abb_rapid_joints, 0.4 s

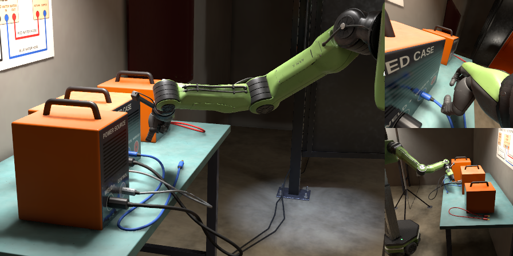R joints 15 51 78 -105 120, 397 -650 111, 15 -33 -93, -69 -71 14, 16, tips 17 25 107, 17 69 108, 6 44 74, -10 40 66. Torso joints 774. Base. Camera 1166 771 588, -52 -81 -27, -84 54 1
MoveAbsJ [14.8,50.9,78.0,-105.1,120.1], vmax, fine, tool0;
g_MoveTo 15.8;
Set_thumb [17.1,25.3,106.8];
Set_index [17.0,68.5,108.2];
Set_middle [6.4,43.6,74.2];
Set_ring [-9.9,40.0,65.9];
Set_torso [774.2];
Set_base [0.0,0.0,0.0];

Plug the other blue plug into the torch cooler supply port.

MoveAbsJ [14.8,49.8,74.5,-107.3,127.7], vmax, fine, tool0;
Set_thumb [17.0,25.3,106.7];
Set_index [16.7,68.4,108.1];
Set_middle [6.4,43.7,74.3];
Set_ring [-9.9,40.6,65.1];
